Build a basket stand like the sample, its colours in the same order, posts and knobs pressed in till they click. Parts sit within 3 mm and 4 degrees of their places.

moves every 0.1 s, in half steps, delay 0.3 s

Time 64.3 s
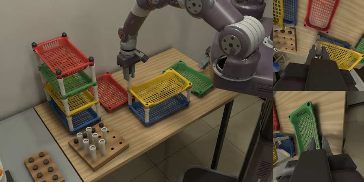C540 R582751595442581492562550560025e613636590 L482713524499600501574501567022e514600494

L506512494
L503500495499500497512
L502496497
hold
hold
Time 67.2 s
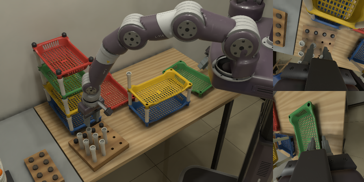C540 R581751595442581492562550560025e613636590 L444729468489598513573499568034e492616454

hold
hold
hold
hold
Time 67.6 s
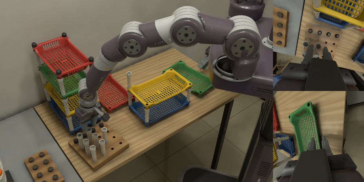C540 R581751595442581492562550560025e613636590 L442731465489599513573499568034e491620452

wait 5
L499508502
L498520503
L497534505
L494542506501502503500
L495538504
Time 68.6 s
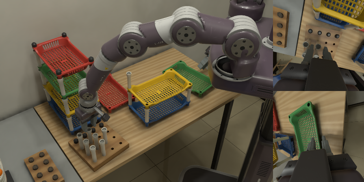C540 R581751595442581492562550560025e613636590 L442733466489599513573499568034e492622453

L497526501
L501512498
L499502497
hold
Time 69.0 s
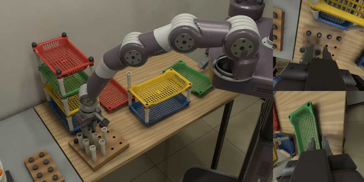C540 R581751595442581492562550560025e613636590 L441740467488598513574500567034e492630453

L501500498500500500466
hold
hold
hold
